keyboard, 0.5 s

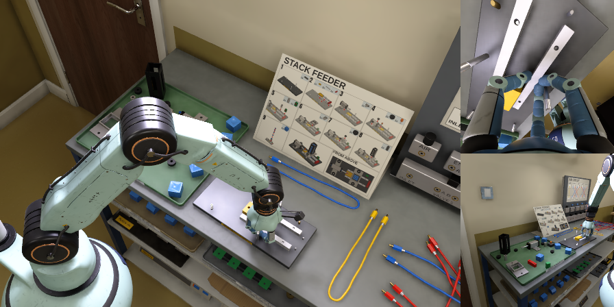R 88 1174 607, 2 100 3, -60 4 -80, 8, tips 0 -18 147, 7 7 143, -6 7 144. Base. Camera 2104, 0 80 60, 100 1 0

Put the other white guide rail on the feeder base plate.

> z27 thumb 0 -22 7 index 23 13 9 middle -26 15 9
